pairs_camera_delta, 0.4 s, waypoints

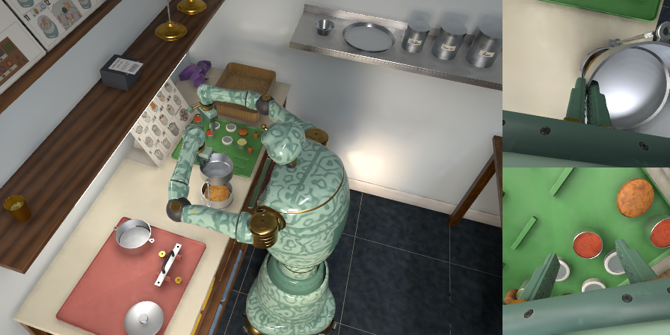R -217 -213 2121, -4 66 75, -62 -60 50, 74. L -210 -23 1790, 5 48 88, 93 29 -21, 5. Base. Camera 1556, 4 -66 -75

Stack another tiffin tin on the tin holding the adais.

R: position x=+0 y=+0 z=+0 | L: position x=-2 y=+8 z=+8 rotation rx=-0.4 ry=+0.0 rz=-0.6 grip=-5 | base forward=+0 left=+0 turn_left=+0.0
